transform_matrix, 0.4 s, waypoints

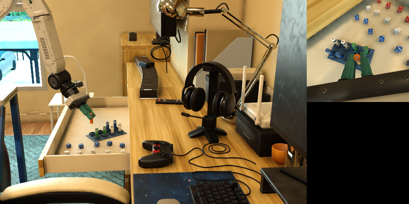R 142 -626 100, -34 -64 -69, -88 48 0, 13. Camera -1417 -784 651, 95 -8 -30, -8 -100 0
matrix: -0.330 -0.880 -0.342 0.142 -0.607 0.475 -0.637 -0.626 0.723 -0.002 -0.690 0.100; gripper: 0.013

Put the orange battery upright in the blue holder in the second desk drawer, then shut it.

matrix: -0.330 -0.880 -0.342 0.141 -0.607 0.475 -0.637 -0.627 0.723 -0.002 -0.691 0.080; gripper: 0.000
